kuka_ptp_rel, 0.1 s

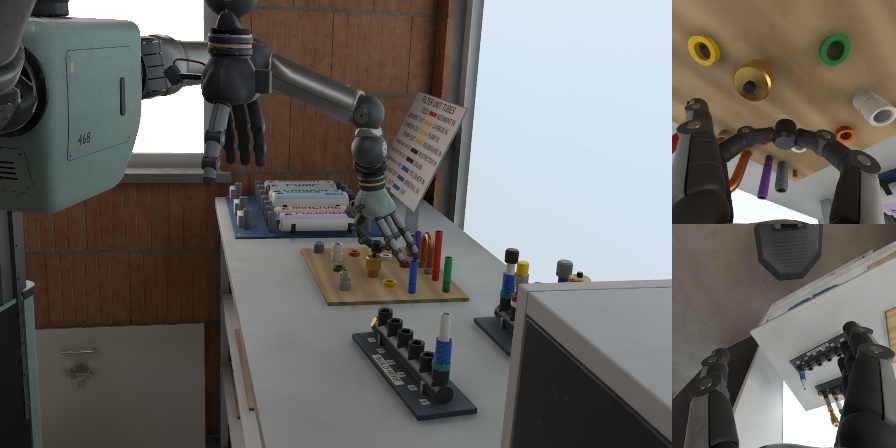R joints 141 25 -103 126 -68 43 104, 361 -65 360, 0 0 -100, 0 100 0, 126, tips 0 -75 145, 23 74 147, 0 74 147, -23 74 147. L joints 100 76 -120 86 -64 -3 69, 488 588 55, 12 10 -99, -85 52 -5, 19, tips 0 20 128, 23 -89 140, 0 -16 130, -23 -91 139. Torso joints 799. Base. Camera 711 -1074 573, -18 95 -27, 98 20 4

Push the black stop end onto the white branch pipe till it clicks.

R: PTP_REL {A1 -0.01, A2 -0.02, A3 -0.04, A4 -0.06, A5 -0.01, A6 0.00, A7 -0.06}
L: PTP_REL {A1 1.38, A2 -0.46, A3 1.31, A4 2.18, A5 -2.53, A6 -0.21, A7 0.82}
L: GRIP(4.0)
L: SET_middle({middle_x 0.0, middle_y 0.6, middle_z -1.0})
L: SET_ring({ring_x 0.0, ring_y 2.3, ring_z 1.5})
